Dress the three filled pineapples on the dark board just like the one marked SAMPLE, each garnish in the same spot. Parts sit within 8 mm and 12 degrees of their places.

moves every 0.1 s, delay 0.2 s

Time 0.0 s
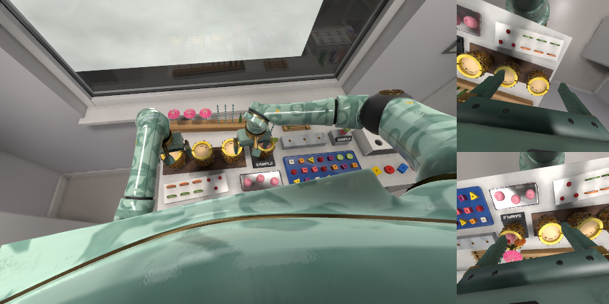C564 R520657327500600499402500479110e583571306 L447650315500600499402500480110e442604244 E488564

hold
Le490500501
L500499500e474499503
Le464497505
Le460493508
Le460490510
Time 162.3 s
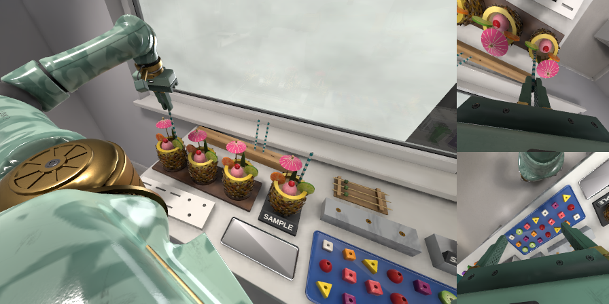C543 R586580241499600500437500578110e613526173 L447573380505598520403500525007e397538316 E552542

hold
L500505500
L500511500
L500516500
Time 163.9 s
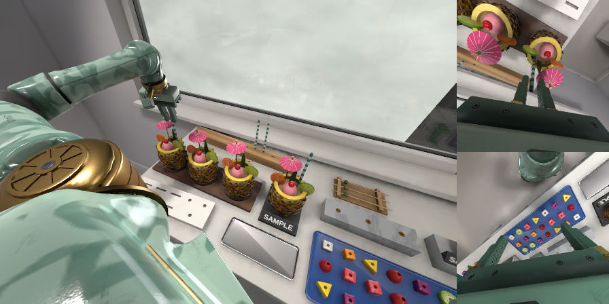C543 R586581241499600500437500578110e614526173 L447585380505598520403500525019e396540315 E552542

L500468499
L503461499500500500504
L519474502e513495517
L538493506e521500526
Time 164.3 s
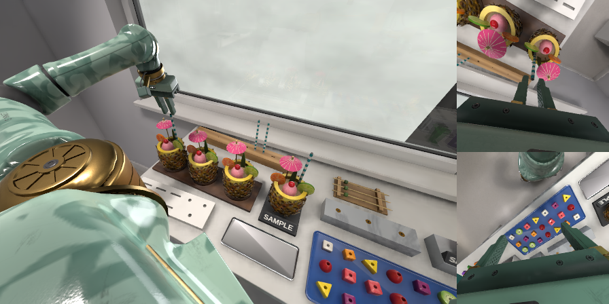C543 R586581241499600500437500578110e614526174 L447573380505598520403500525023e398538317 E552542

L548506508
L551511508
L551512507
L551511506
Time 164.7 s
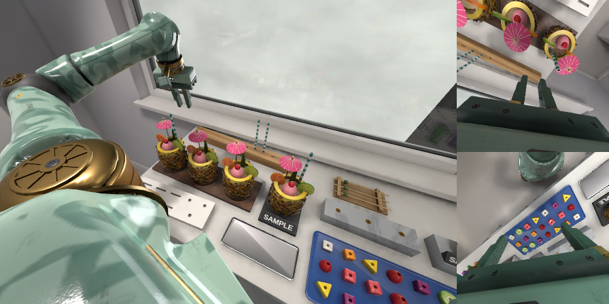C543 R586581241499600500437500578110e613526173 L466573383505598520403499525023e408537328 E552542

L551512507
L551512507
L551512507
L551512507
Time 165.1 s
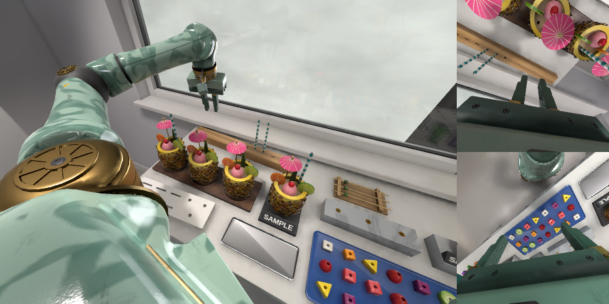C543 R586581241499600500437500578110e614526173 L486578386504598520403499525023e420537337 E552542

L551512507500500499500
L551512507
L549512507
L545511507
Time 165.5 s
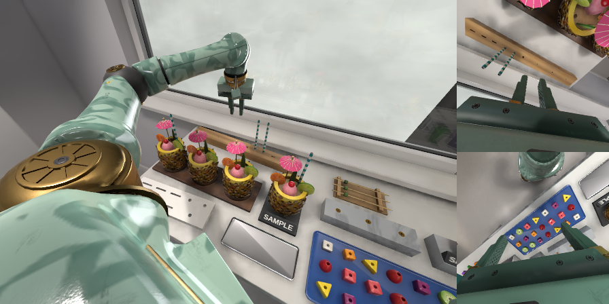C543 R586581241499600500437500578110e614526173 L511584389505598520403500524023e444540347 E552542

L534508505e532501503
L521504503
L509501502
hold
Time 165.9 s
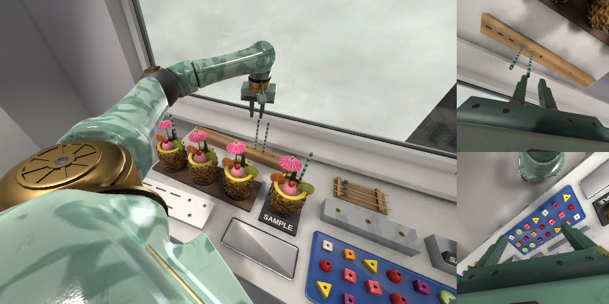C543 R586581241499600500437500578110e613526173 L526588392505598520403500525023e458541349 E552542

hold
hold
L500503499
L501509499
L501516500
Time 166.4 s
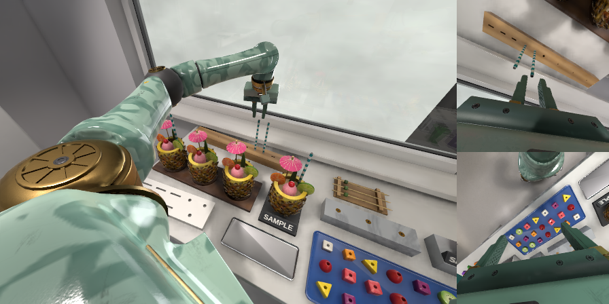C543 R586581241499600500437500578110e614526173 L527588392505598520403500525023e459541349 E552542

L500520500
L500517500
L500512499
L500505499
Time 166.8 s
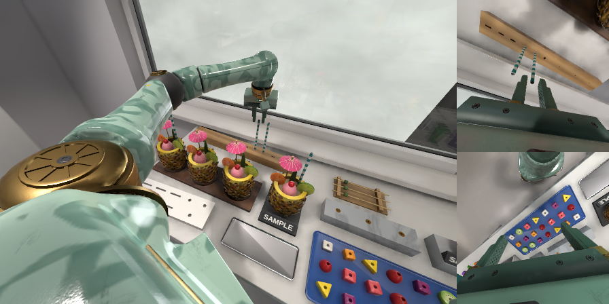C543 R586581241499600500437500578110e613526173 L527596392505598520403500525023e459544349 E552542

hold
hold
L499500500500500500484
hold
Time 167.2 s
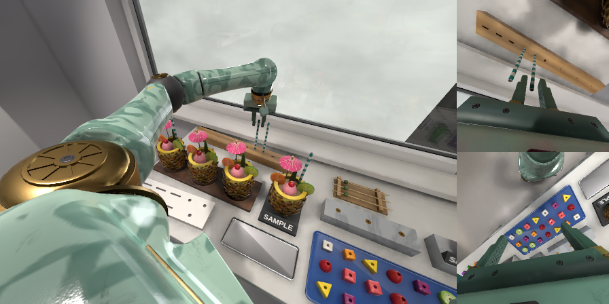C543 R586581241499600500437500578110e614526173 L527598392505598520403500525023e459545349 E552542

hold
hold
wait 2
L500492499
L500483499
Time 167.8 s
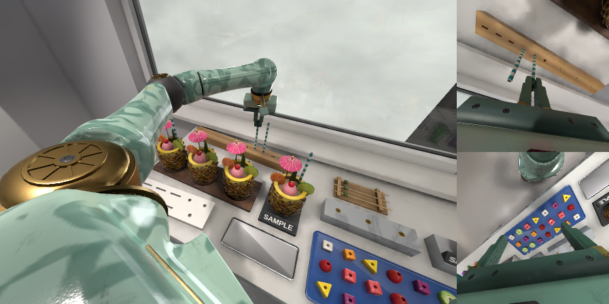C543 R586581241499600500437500578110e614526173 L527598392505598520403500525007e459545349 E552542

L500470499
L497460498
L483463490
L468471481
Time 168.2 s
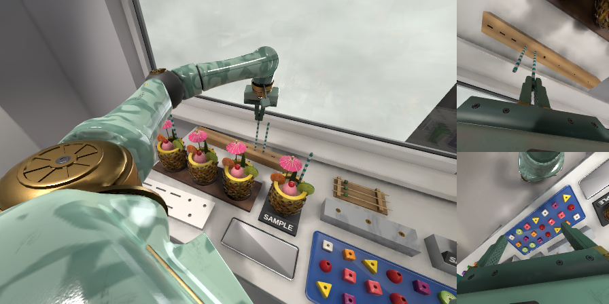C543 R586581241499600500437500578110e613526173 L527586391505598520403500525007e459541349 E552542

L461477477
L459479475
L459481475
L458482475
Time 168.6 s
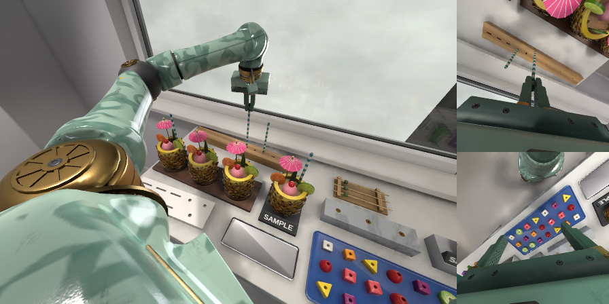C543 R586581241499600500437500578110e614526173 L512575382506598521403500525007e442537347 E552542

L457484474
L456487474
L457491474
L461495476
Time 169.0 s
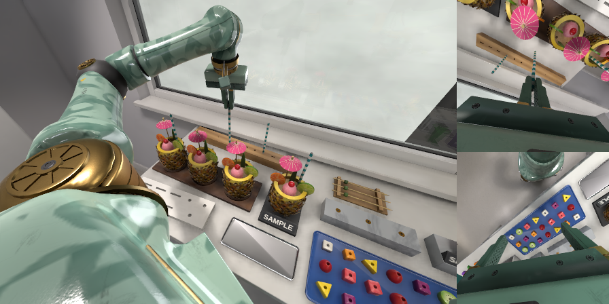C543 R586581241499600500437500578110e614526173 L494568372506598521403500525007e424536340 E552542

L470498482499500501500
L481500488
L491501494
hold
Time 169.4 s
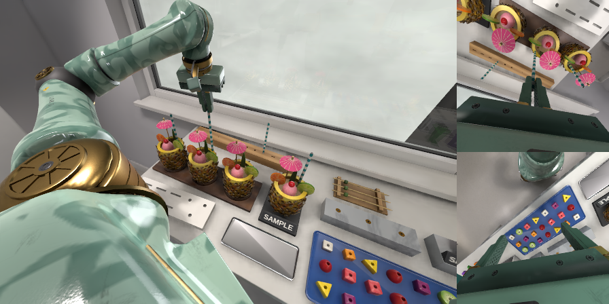C543 R586581241499600500437500578110e614526174 L481566364506598521403500525007e413537333 E552542

hold
hold
L499503500
L499507500
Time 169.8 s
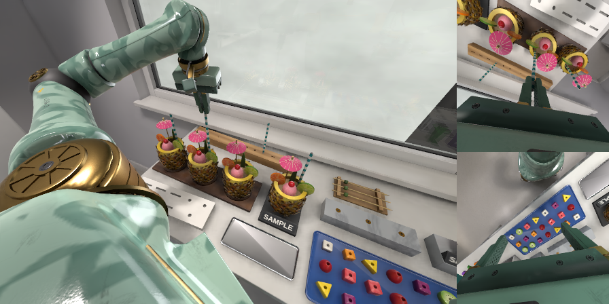C543 R586581241499600500437500578110e614526173 L480566363505598520403500525007e412537332 E552542

L500513500
L500516500
L500514500
L500509499
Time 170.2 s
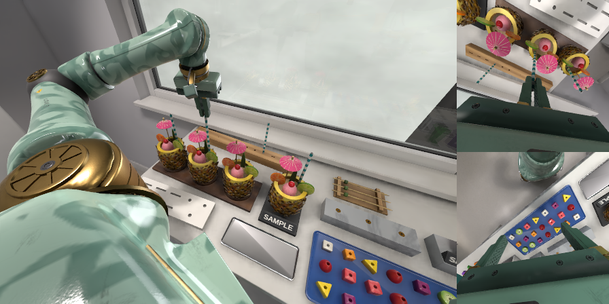C543 R586581241499600500437500578110e614526173 L480572363505598520403500525007e411537331 E552542

L499505499
hold
hold
hold
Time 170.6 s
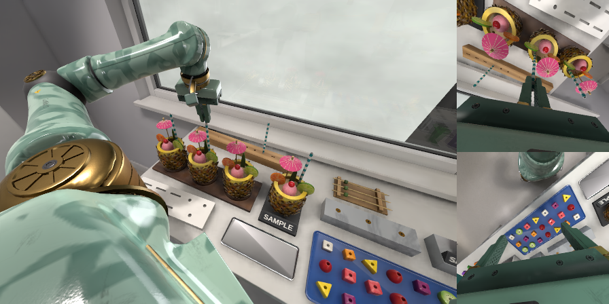C543 R586581241499600500437500578110e614526173 L480574363505598520403500525007e410537330 E552542

L500504500
L500509500
L500515500
L500519500
L500517500e498504499
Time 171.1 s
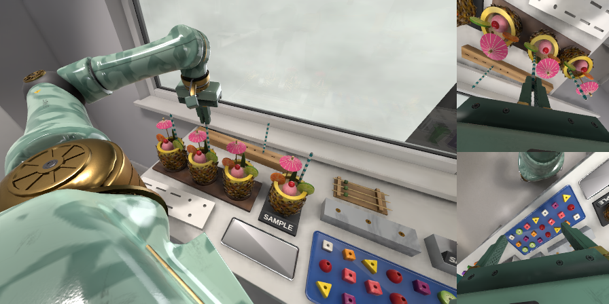C543 R586581241499600500437500578110e614526173 L480577363505598520403500525007e410538330 E552542

L500512499500500500512e499504500
L500506499
hold
hold
